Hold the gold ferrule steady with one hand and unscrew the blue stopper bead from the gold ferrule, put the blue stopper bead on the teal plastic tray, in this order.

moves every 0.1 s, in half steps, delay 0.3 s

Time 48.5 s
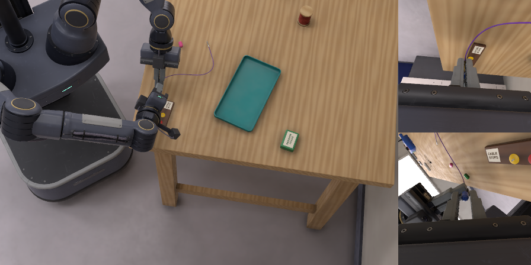C567 R481891450512550586452579461022e398839401 L481895453493587451599500486003e451783518

R496498502510546578500
R497498501512556595500
R499498502513560600500e510480522
R499498502515560601500
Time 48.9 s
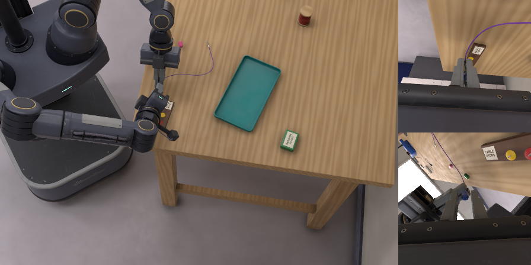C567 R481891449512550586439572466022e399839402 L481895453493587451599500486003e451783518

R496498502514558599500
R495500501515558601500
R497500501513558600500
R497498501513558600500
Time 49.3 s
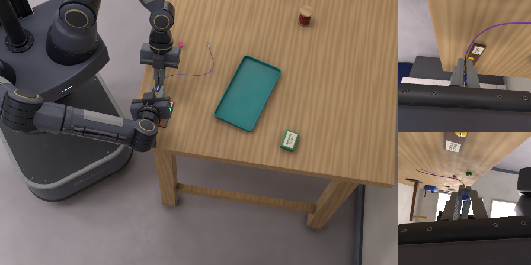C567 R481891450512550586401512507022e400834405 L481895453493587451599500486003e451783518

R499498502514558599500
R497498501514558599500
R497500501513558600500
R496498502515558601500e511490525
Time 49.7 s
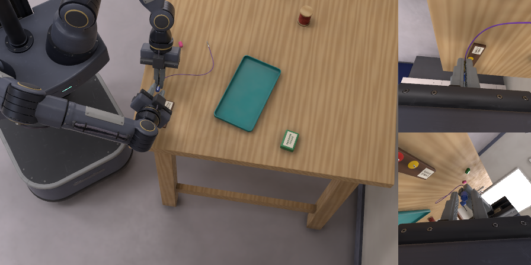C567 R481891449512550586432442544022e401831409 L481895453493587451599500486003e451783518

R498500503515558601500
R499498502514558599500
R497500501513558598500
R497498501514558599500
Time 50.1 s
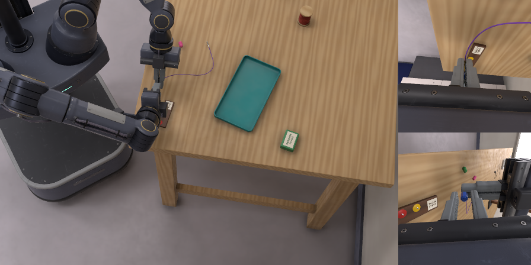C567 R481891450512550586512414549022e403829414 L481895453493587451599500486003e451783518

R497498501514558599500
R497498501513558600500
R496498502513558600500
R497500501515560601500
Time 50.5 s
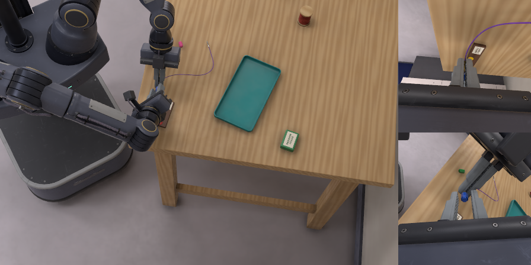C567 R481891450512550586583447519022e405828418 L481895453493587451599500486003e451783518

R497500501514558599500
R497500501513558600500
R499498502513560600500e510500522
R499498502513560600500
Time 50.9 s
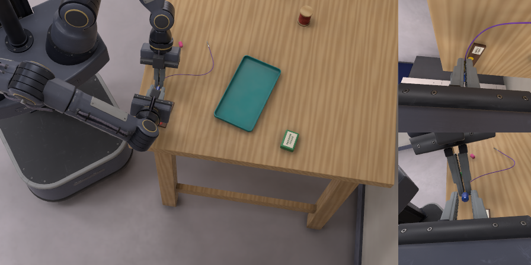C567 R481891450512550586595519476022e406827421 L481895453493587451599500486003e451783518

R496498502515560601500
R497498501514558599500
R497498501514554591478
R497498501508534558500
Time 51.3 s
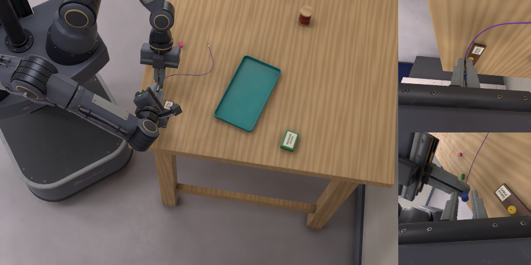C567 R481891450512550586539577449022e408827425 L481895453493587451599500486003e451783518

hold
hold
R499498502500496493500
R499498502494476459500
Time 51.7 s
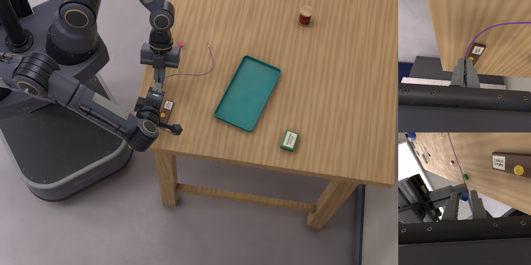C567 R481891450512550586468584456014e408827427 L481895453493587451599500486003e451783518

R497498501489454420500
R497498501487444402500
R497498501487440400500e498504492
R497496501487442400500
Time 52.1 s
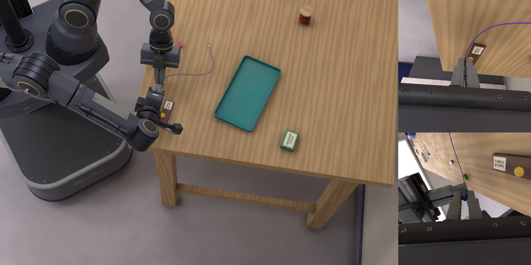C567 R481891450512550586481586452011e408827426 L481895454493587451599500486003e451783518

R499496502487442400500
R497496501486440397500
R497496501487442400500
R497496501488440398500
